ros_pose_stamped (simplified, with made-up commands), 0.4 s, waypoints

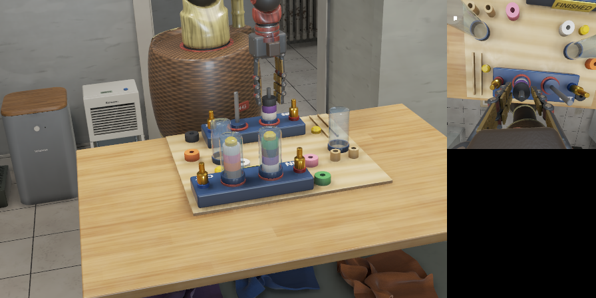R 482 -149 123, 1 -1 -100, -31 -95 1, 46. Base. Camera 1724 -1244 769, -72 54 -44, 62 78 -6
pose: {position: {x: 0.4815, y: -0.1489, z: 0.1226}, orientation: {x: 0.988, y: -0.155, z: 0.003, w: 0.003}}
gripper: {position: 0.0461}
base: {forward: 0.0000, left: 0.0000, turn_left: 0.000}

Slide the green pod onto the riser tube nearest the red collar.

pose: {position: {x: 0.4972, y: -0.1550, z: 0.1881}, orientation: {x: 0.970, y: -0.242, z: 0.002, w: 0.006}}
gripper: {position: 0.0521}
base: {forward: 0.0001, left: 0.0000, turn_left: 0.000}
